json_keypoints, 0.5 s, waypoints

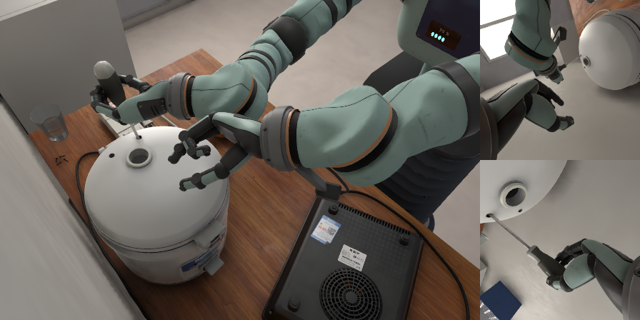R 706 -265 390, 5 -100 -8, 99 6 -13, 23, tips 12 21 104, 20 57 105, 6 57 105. L 723 -45 427, 85 -25 -47, 28 96 0, 15, tips 13 -20 104, 13 -59 105, 5 -37 62. Camera 834 185 778, -39 -45 -80, -76 65 1
{"right": {"points": [699.6, -145.2, 398.8, 684.1, -265.9, 392.4, 727.0, -263.4, 387.0], "thumb": [12.4, 20.7, 104.2], "index": [19.6, 56.8, 105.1], "middle": [5.5, 56.5, 105.1]}, "left": {"points": [621.6, -14.7, 483.2, 728.3, -27.8, 427.0, 718.3, -61.7, 427.1], "thumb": [12.8, -19.9, 104.4], "index": [12.6, -59.0, 105.0], "middle": [5.0, -36.8, 62.5]}}

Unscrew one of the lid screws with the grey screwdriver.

{"right": {"points": [645.9, -158.8, 398.3, 680.2, -274.2, 388.7, 706.2, -262.8, 386.4], "thumb": [17.1, 35.7, 100.2], "index": [18.9, 47.8, 102.4], "middle": [5.0, 50.1, 102.8]}, "left": {"points": [621.6, -15.9, 483.2, 728.2, -28.9, 427.0, 718.3, -62.6, 427.0], "thumb": [13.0, -19.9, 104.4], "index": [12.4, -59.2, 105.0], "middle": [5.0, -36.7, 62.8]}}
